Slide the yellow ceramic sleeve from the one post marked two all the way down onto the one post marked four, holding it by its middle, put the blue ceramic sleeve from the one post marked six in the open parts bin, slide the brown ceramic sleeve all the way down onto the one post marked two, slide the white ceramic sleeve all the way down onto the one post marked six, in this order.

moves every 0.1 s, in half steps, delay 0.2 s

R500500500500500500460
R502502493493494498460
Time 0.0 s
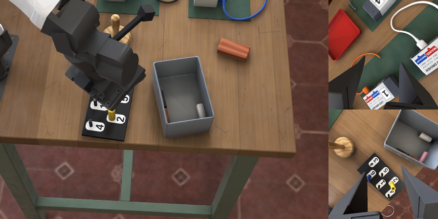C562 R494740395532593519575488435075 L503743550551585487423538448075

R504504483481482496460
R504506477473470495477
R503508475464460495500
R505506473459454492500
R505504473458450490500
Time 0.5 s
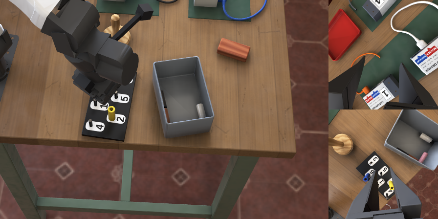C562 R493741394531594516579484442030 L503743550551585487423538448075

R499504475456448491500
R490506480457448493500
R488508481457448493500
R486506480457448493500
R488506479457448493500
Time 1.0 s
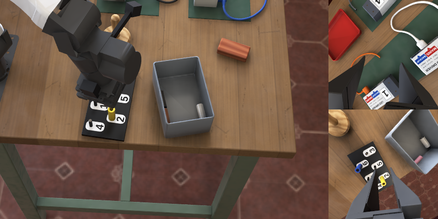C562 R492743391531595505591473467030 L503743550551585487423538448075

R486508480457448493500
R486510480457448495500
R488512479457448495500
R488512479457448495500
R490510478457448495500
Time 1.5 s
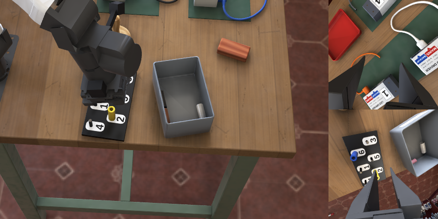C562 R490744388533594494594467498030 L503743550551585487423538448075

R490508478457448495500
R490508480457448495500
R492508479457448495500
R492508479457448495500
R494508479457448495500
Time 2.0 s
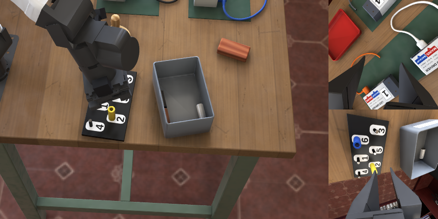C562 R488746385538591485590468530030 L503743550551585487423538448075

R494506479457448493500
R496506478457448493500
R497506480457448493500
R497504480457448495500
R498504479457448495500
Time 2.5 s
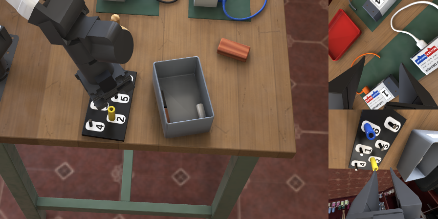C562 R486747383545587478578475558030 L503743550551585487423538448075

R498504484459448492500
R499504487462446491500
R498506488464448490500
R494504485467452491500
R494506485469456492500
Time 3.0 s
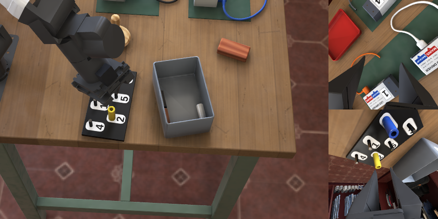C562 R484749381553581475559487580030 L503743550551585487423538448075

R495506487474464493500
R496504489478470493500
R498504490483478496500
R500502494
hold
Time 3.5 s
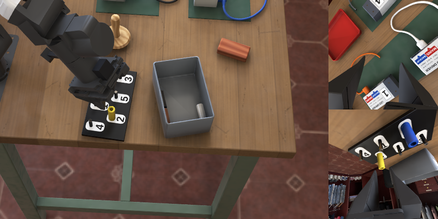C562 R483750379559577475542497590030 L503743550551585487423538448075

R501500497
hold
hold
R508520493496496495500
R518538487
R521554488
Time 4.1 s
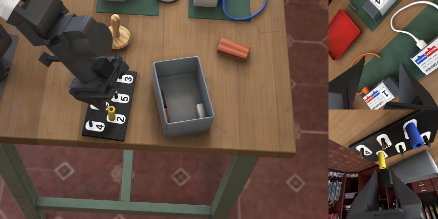C562 R483750379560576475539500592030 L503743550551585487423538448075

R519564488497496499500
R514558492498496501500
R510546494498496501500
hold
R509518496
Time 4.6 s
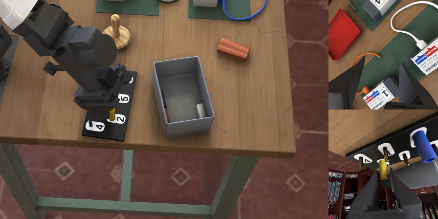C562 R485759378559576475539500592030 L503743550551585487423538448075

hold
R502510499500498500500
R498512501
R496512501501498502494
hold
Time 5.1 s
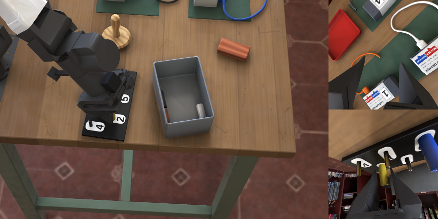C562 R486760377561575474538501592030 L503743550551585487423538448075

R496512501501498502494
hold
R496512501501498502494
hold
R496512501501498502495
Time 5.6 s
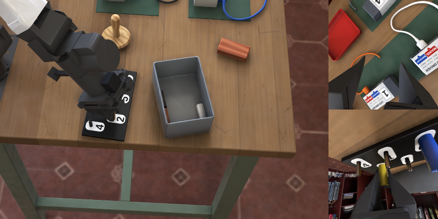C562 R486760377560575474538501592014 L503743550551585487423538448075

hold
R496512501501498502495
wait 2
R494484502501498502492
R494458502
R496438495499502498500
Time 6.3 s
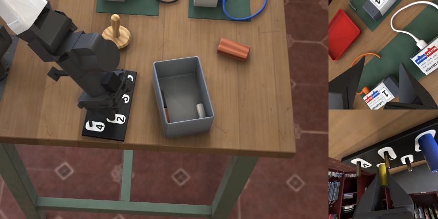C562 R486760377560575474538501592014 L503743550551585487423538448075

R494426490496506495500
R476446494500510494500
R454478498502510495500
R435496493500514494500
R423506489496514491500
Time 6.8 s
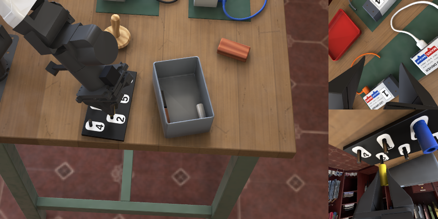C562 R486752376562573473539501592014 L503743550551585487423538448075

R429508487493514488500
R449500483492512484500
R472502487492508486500
R485510493
R495514498
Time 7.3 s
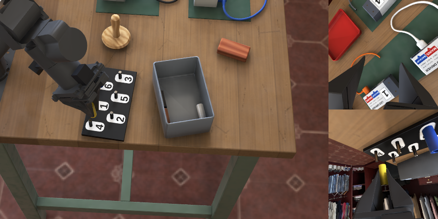C562 R475750373565567463549501587014 L503743550551585487423538448075

hold
hold
hold
hold
hold
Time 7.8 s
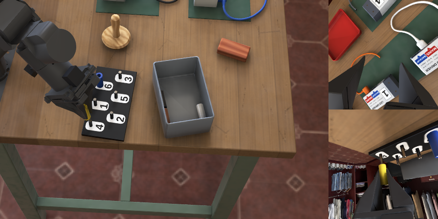C562 R473752373565565462550501587014 L503743550551585487423538448075

hold
R501510497499502498500
R503516497499506498500
R505522496
R507524495500506500500
R506522493501506502500
R508516493501504504500
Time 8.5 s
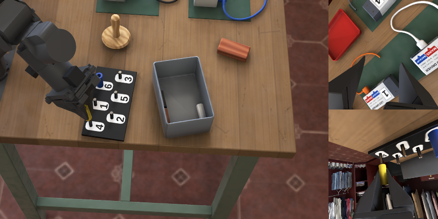C562 R474753373566565461550501586014 L503743550551585487423538448075

R503510497505502509500
R501502497506502510500
R502496499506500510500
R502492499504500511500
hold
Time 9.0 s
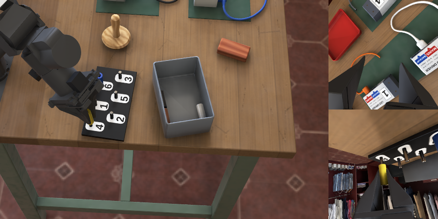C562 R475755372563567461551501586014 L503743550551585487423538448075

hold
hold
R508496499501498504509
R512502498502494506500
R511518500504494509500
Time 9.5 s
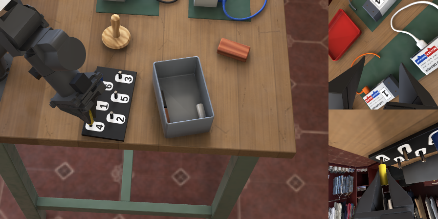C562 R475755372561570463551501586014 L503743550551585487423538448075

R507532502504494509500
R503536503503494507500
R501534504502496506500
R501526504
R500520506501496502500
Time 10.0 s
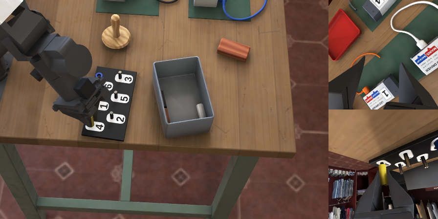C562 R475759372558574465551501586014 L503743550551585487423538448075

R500518506
hold
hold
R500518506501496502512
hold
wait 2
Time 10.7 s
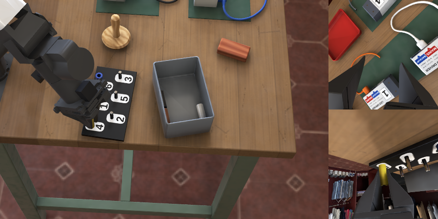C562 R475761372557574466551501586026 L503743550551585487423538448075

hold
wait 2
R493482509502496506500
R488452513503494507503
R487426522503492507500
R496400529501486502500
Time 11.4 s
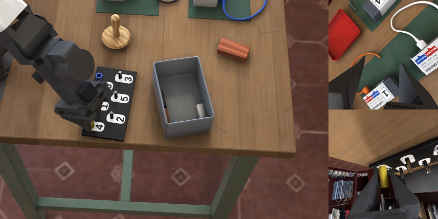C562 R475761372556576466551501586029 L503743550551585487423538448075

R506396545497478499500
R505418569496470501500
R495464598501462508500
R489504616504458511500
R491526611504460511500
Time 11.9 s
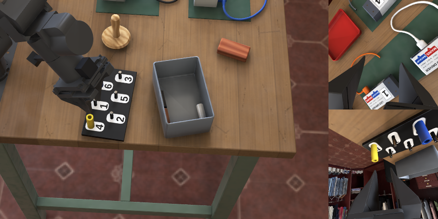C562 R478745379562573472540501592029 L503743550551585487423538448075

R496536591503464507500
R492542567502474506500
R490540547500484506500
hold
hold
